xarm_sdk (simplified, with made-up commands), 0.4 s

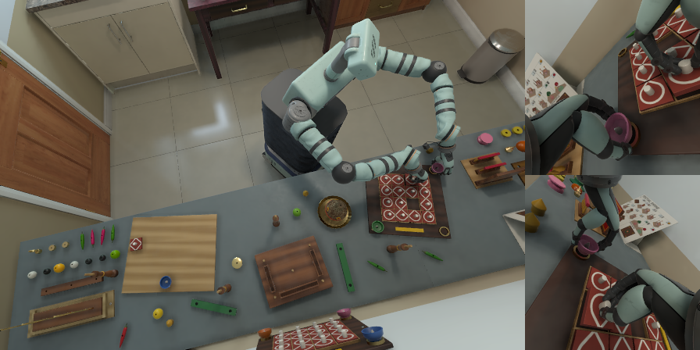R 667 15 48, 2 3 -100, 96 28 3, 6, tips 12 27 104, 19 47 105, 5 44 106. L 714 139 45, 2 3 -100, -96 30 -1, 43, tips 12 -10 105, 20 -66 105, 6 -66 105. Base. Camera 504 -707 1182, -29 20 -94, 69 72 -7
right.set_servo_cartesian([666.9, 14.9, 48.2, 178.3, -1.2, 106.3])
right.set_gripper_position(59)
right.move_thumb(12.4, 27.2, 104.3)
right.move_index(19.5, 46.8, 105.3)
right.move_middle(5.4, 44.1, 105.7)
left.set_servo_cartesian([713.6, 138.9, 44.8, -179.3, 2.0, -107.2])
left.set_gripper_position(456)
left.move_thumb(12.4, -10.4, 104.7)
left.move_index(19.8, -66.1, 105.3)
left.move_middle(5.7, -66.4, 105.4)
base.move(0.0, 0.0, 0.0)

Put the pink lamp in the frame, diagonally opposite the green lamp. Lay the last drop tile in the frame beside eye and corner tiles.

right.set_servo_cartesian([665.6, 15.5, 47.6, 177.6, 0.7, 105.8])
right.set_gripper_position(0)
right.move_thumb(12.6, 33.4, 102.5)
right.move_index(18.5, 42.6, 103.7)
right.move_middle(5.2, 41.4, 104.5)
left.set_servo_cartesian([714.0, 138.8, 41.2, -179.8, 2.3, -107.7])
left.set_gripper_position(304)
left.move_thumb(13.0, -19.2, 103.9)
left.move_index(20.1, -62.4, 104.5)
left.move_middle(5.7, -62.2, 104.6)
base.move(0.0, 0.2, 0.0)
